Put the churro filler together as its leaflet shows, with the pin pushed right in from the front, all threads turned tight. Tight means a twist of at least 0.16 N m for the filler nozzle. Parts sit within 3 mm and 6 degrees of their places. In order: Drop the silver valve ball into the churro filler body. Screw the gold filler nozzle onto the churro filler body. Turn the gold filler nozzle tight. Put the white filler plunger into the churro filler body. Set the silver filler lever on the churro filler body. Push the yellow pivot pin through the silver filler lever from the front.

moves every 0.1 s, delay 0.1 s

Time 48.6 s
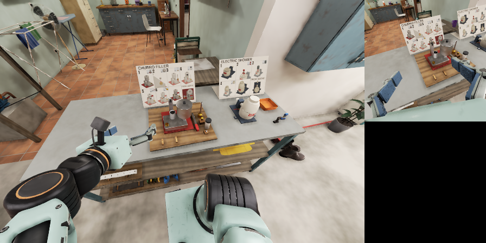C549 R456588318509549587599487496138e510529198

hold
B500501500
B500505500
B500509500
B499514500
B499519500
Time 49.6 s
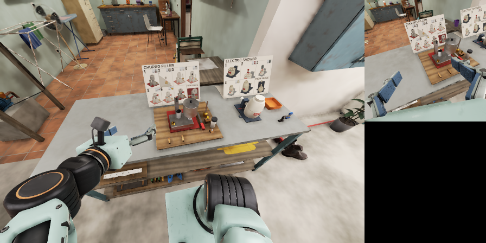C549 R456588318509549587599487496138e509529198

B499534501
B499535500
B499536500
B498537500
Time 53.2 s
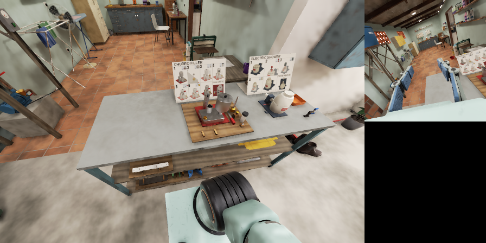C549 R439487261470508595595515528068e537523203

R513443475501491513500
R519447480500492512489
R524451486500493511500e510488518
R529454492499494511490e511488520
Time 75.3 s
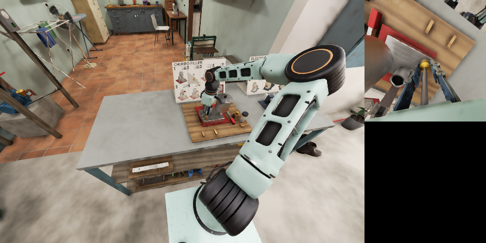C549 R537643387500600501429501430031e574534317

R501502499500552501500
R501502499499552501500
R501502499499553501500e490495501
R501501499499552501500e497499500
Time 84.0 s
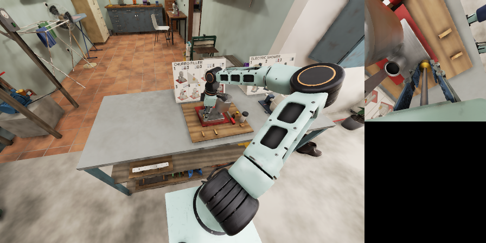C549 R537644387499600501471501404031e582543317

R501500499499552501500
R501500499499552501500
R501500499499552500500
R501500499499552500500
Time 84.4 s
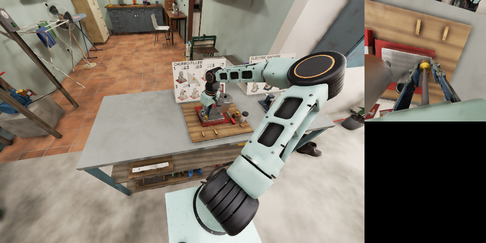C549 R537644387499600501411500454031e577536317

R501500498499552500500
R500500498500552501500e482484499
R500499498500552501500
R500499499499551501500e488492500
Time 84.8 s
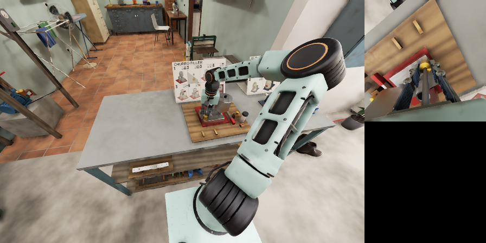C549 R537644387499600502405499531031e569530317

R500499499499551501500e495497500
R500499499500552501500e500499500
R500499499500552501500e503500499
R500499499500552501500e500499499
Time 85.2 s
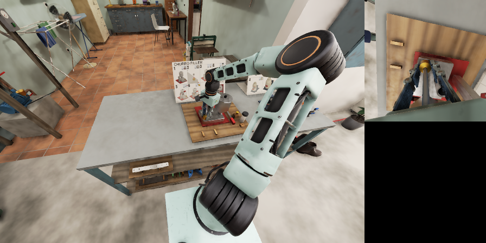C549 R537645387500600501455499589031e568530317

R500499499500552501500e499499499
R499499499500551501500e501500499
R499499499500552501500
R499499499500552501500
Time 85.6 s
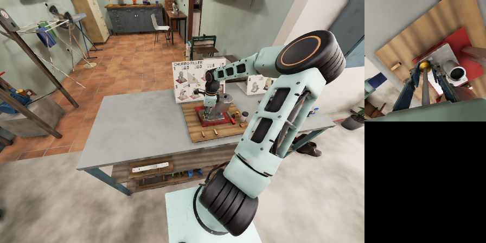C549 R537645387499600501531500595031e567529317

R499499500500547500500
R499499500500541500500
R499499500500531500500e486493500
R500499500500521500511e479490501
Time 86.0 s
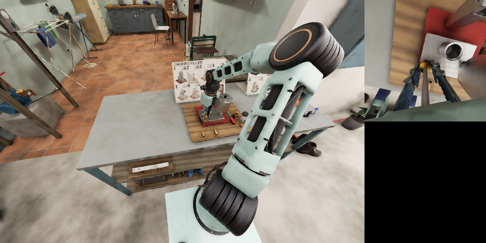C549 R537645387500600501584500555031e560525317

R500499500500511500500
Re492497500
hold
hold
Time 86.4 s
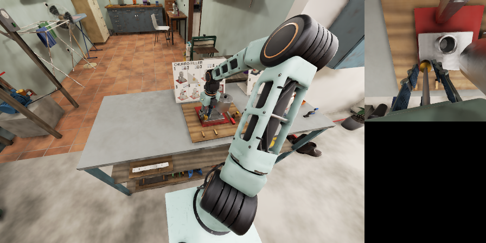C549 R537644387500600501591500542042e556523317

hold
R500500500500478500500e515507500
R500500500500456500500
R501501500500448500500
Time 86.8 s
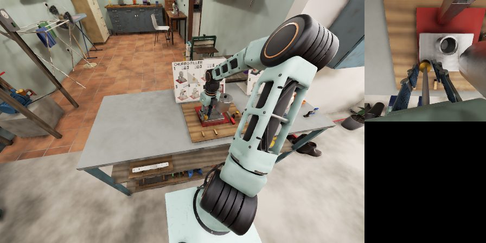C549 R537644387499600501578500562042e561525317

R500501500500449499500e528516500
R500500500500449499500
R501500500500448500500
R500500500500449500500
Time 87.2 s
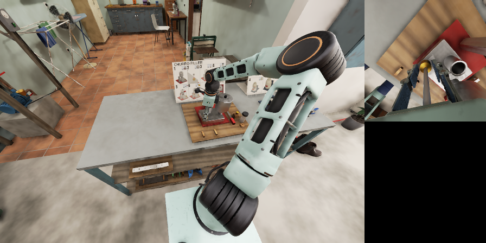C549 R537644387500600501511499599042e571532317

R500500500500448500500
R500501500500449499500
R500501500500449499500
R499500500500448500500
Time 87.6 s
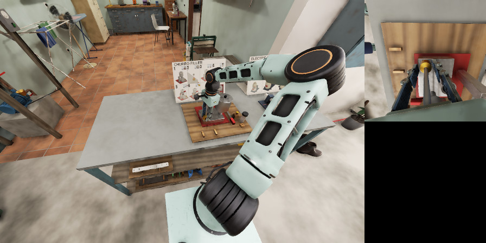C549 R537644387500600501437499578042e578538317

R500500500500449500500
R500501500500448499500e508510501
R499501500500447499500
R500500500500449500500
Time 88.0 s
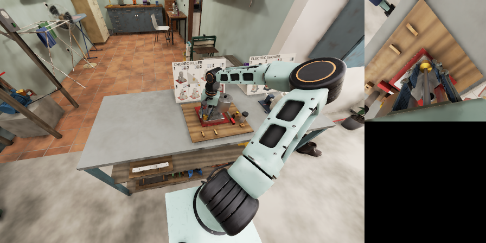C549 R537644387500600501400500510042e583544317

R501500500500449500500
R500500500500448499500
R499500500500448499500
R500500500500448500500
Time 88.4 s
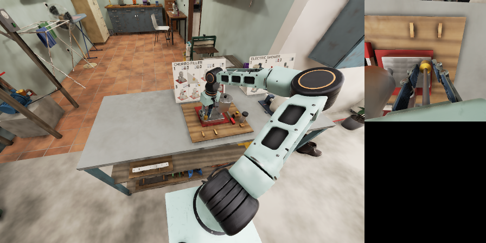C549 R537644387500600501422500437042e587550318

R501500500500448500500
R500501500501448499500
R499501500501448499500e507516502
R500500500500448499500
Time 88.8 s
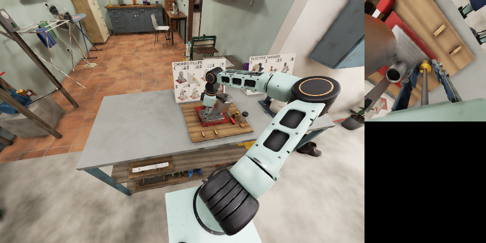C549 R537644387499600501491501400042e591557318

R500500500500449499500e501502500
R500500500500449500500
R500500500500448500500e501502500
R501501500500448499500
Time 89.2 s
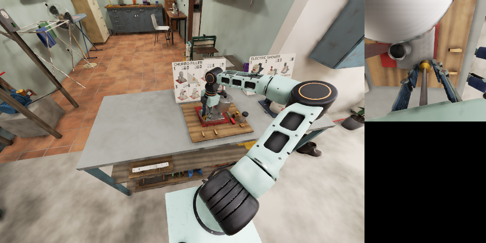C549 R537644387499600501564501423042e592559318

R500500500501448499500e497494500
R499500500500448500500
R500499500500449500500
R500500500500454500500
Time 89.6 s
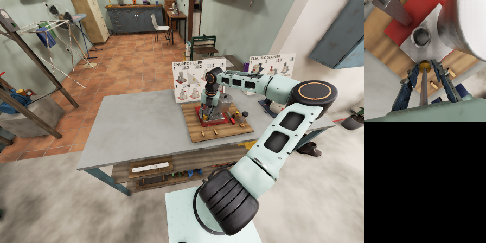C549 R537644387499600500600501491042e592559319

R500500500501459499500
R500501500500468499500
R500500500500478500500
R500500500500488500500
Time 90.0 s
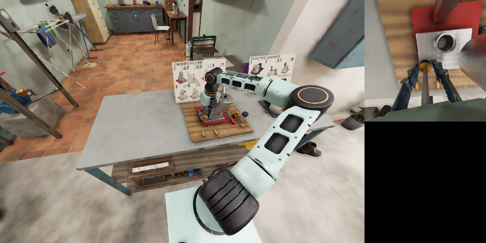C549 R537644387500600501589500545042e593562319

hold
hold
R500500500500501500482
hold
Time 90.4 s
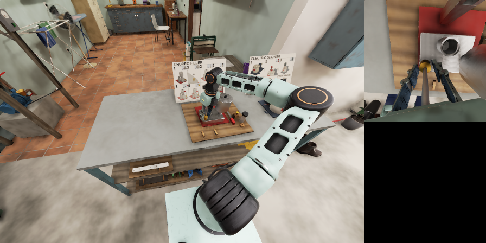C549 R537644387500600501586500551042e593562319

hold
hold
hold
R500500500500500501492
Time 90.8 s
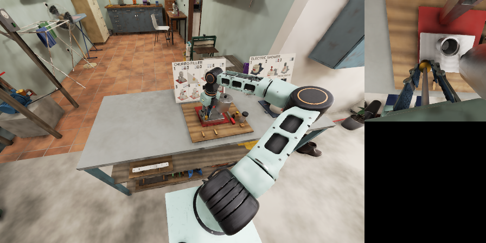C549 R537644387500600501586500551031e593562319

hold
hold
R499500500500523500500
R500500500500546501500
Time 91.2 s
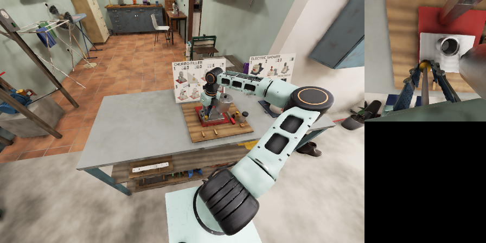C549 R537644387500600501588500547031e592561319

R500500500500553501500
R500500500500554501500
R500500500500555501500
R500500500500555501500
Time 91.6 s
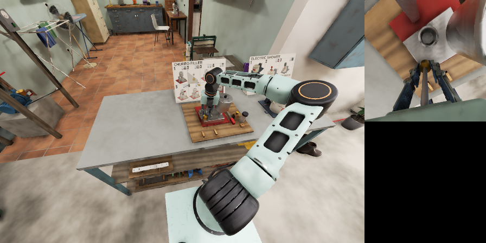C549 R537645387500600501595500469031e590555318

R501500500500555501500
R501500500500555501500
R501500500500554501500
R501500500500554501500
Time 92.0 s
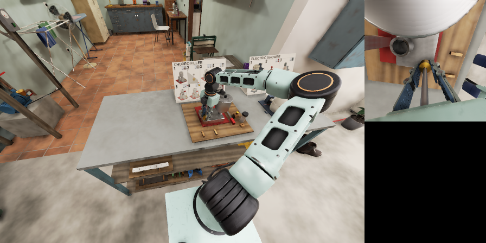C549 R537645387500600500541501409031e586548318

R501499499500555501500
R501499499500555500500
R501499499500554500500
R501499499500554500500
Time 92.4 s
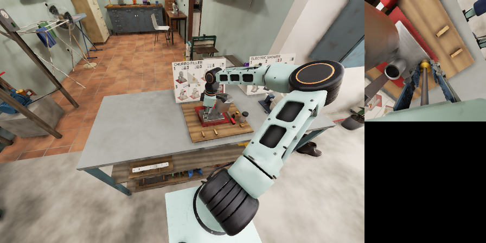C549 R537645387499600501461500408031e581541317

R501499499500554500500
R501499498500554500500
R501499498499554501500
R501499498499554501500
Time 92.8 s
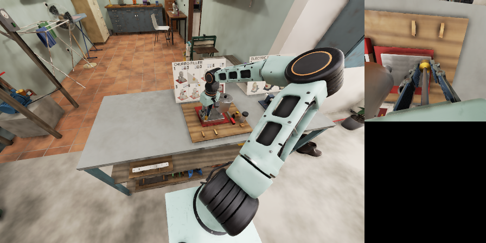C549 R537645387499600501406500467031e575535317

R500499498499554501500
R500499498499554501500
R500499498499554501500e490492499
R500499498500555501500e498498499
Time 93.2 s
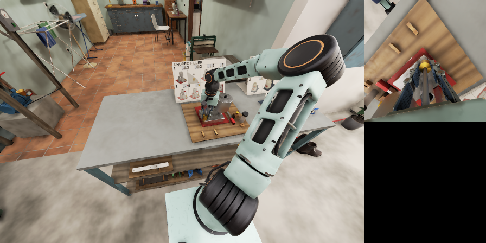C549 R537645387500600501411499546031e568530317

R500499498500555501500
R499499498500554502500e500498499
R499499499500553502500e504501498
R499499499500554502500e502500498
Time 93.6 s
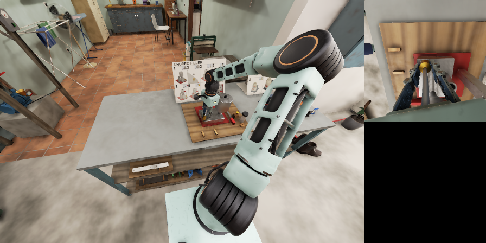C549 R537645387500600500474500597031e568530317

R499499499500555501500e500499498
R499499499500554501500
R499499499500549501500
R499499500500543500500
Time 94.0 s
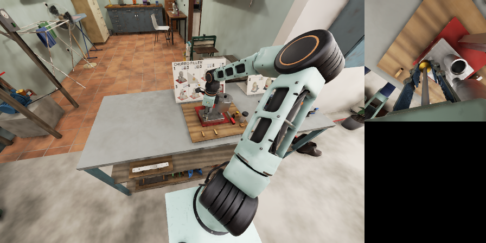C549 R537645387499600501553500585031e565528317

R499499500500535500500
R499499500500528500500
R499499500500520500500e485492500
R499499500500513500500e480490500
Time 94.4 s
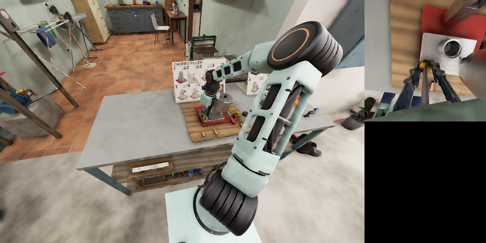C549 R537645387499600501586500551031e559525317

R500499499500507500500
hold
hold
R500499499500500500515
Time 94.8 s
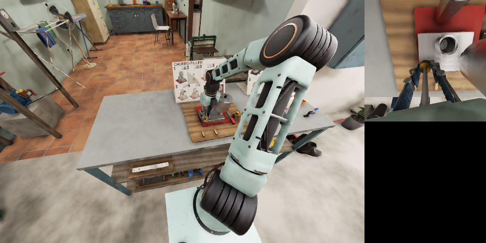C549 R537645387499600501590500543031e556523317

hold
R500499500
hold
hold
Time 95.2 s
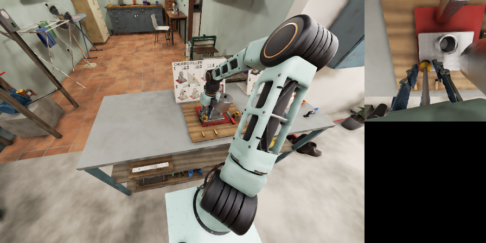C549 R537645387499600501590500543046e556523317

hold
R500492500
R501484499
R504481495
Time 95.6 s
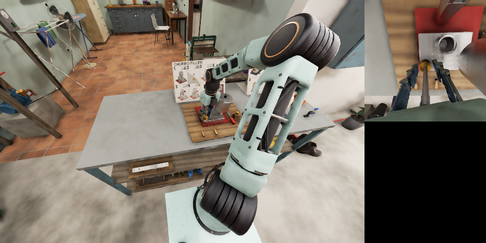C549 R537641386499600501590500543046e556522315

R507483490500498499503e506491485
R510487488501486497500
R512491487502474495500
R514494486501465493500
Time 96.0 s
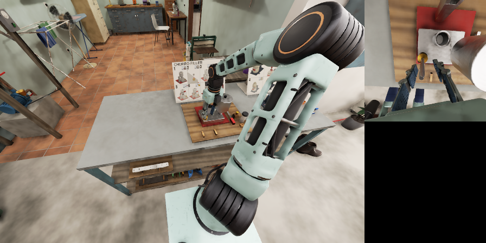C549 R541636382503600503580496560049e558518308

R516495486501459491500
R518496486499457490500e508495483
R520496487498456489503e511496483
R521497488497456488500e508496484
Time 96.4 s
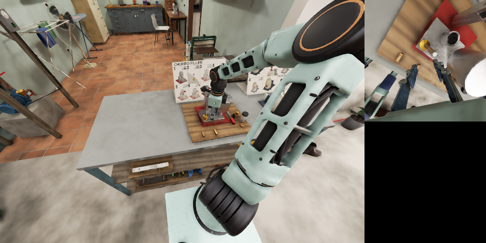C549 R549633376514599509526488596050e561515300

R522498489497456487503
R523499490495458486500
R524499491493458486500
R524500494492458486500
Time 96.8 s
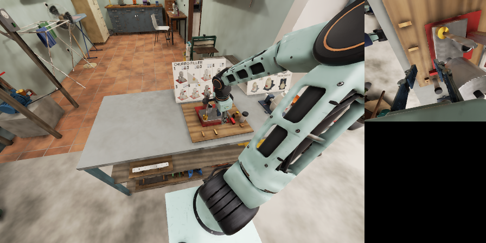C549 R559633371526595516460496591053e563513294

R525500495491459484500
R524500497490460483500e501498495
R524500499489460483503e501499496
R525500500487460483500e503501497
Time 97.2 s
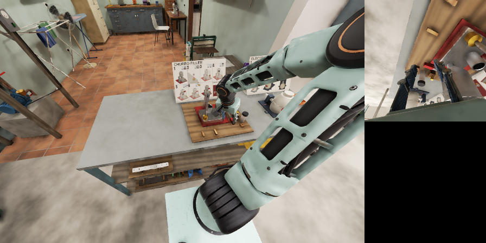C549 R570633370537590522416522549055e565512291

R525500501486461482503e505502499
R524500504485462481500e505503502
R524500506485463480500e504503504
R523500507483463479500e504504506
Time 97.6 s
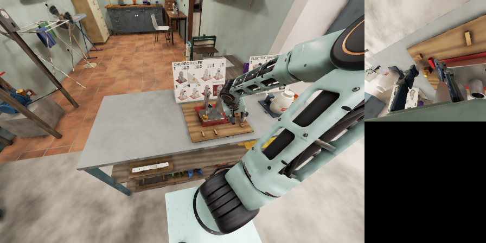C549 R581633371547584527415551489058e567513291

R521499508482464479500e503504507
R520498510481465479500
R519498511480466478503e512510508
R517498512480468478500e513511509
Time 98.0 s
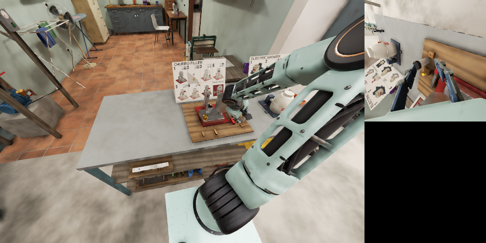C549 R590632376556576532455561435060e570516295

R515498513481471479500e510510510
R512497513481473480500e507509510
R511497512481475480500e511512509
R509498511482478482500e508510510
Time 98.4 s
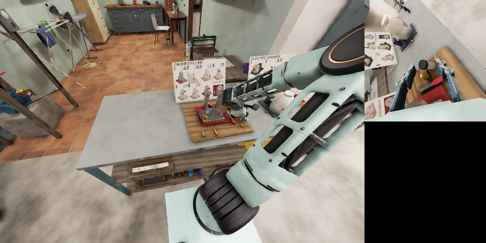C549 R595631380563569536500547412061e573520298

R507498510483480482503e505509510
R504498509484482483500e505510509
R504499508485484485500e509512507
R503500506487487488500e506509507
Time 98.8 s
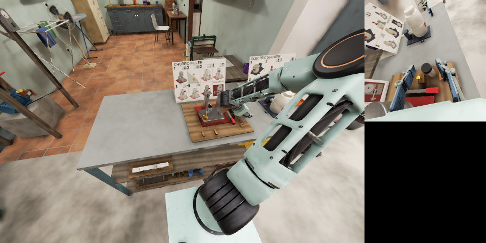C549 R598630385569560540539515409064e577525302

R502501504490490491500e501504507
R501502504494494494500e502505506
R501504503497497496500e506508505
R501503502e505507502
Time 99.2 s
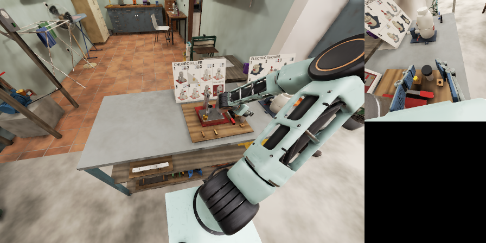C549 R599632387571557541549500413064e579528305

hold
R500500500500500500500
hold
R501502500500500500493
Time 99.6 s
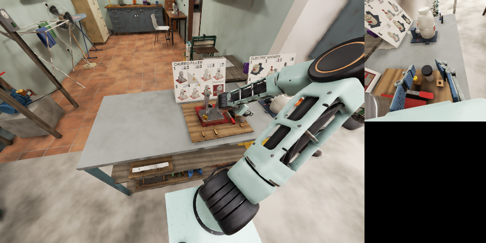C549 R599632387571557541550500413064e579529305

R502508501
R503515503500500500487e512515507
R504519504e514519509
R504519502500500500497
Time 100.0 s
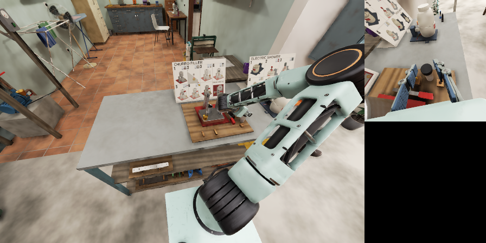C549 R600638388571557541550500413050e583535308

R502516501
R500511501e509513503
Re508509500
R500501500
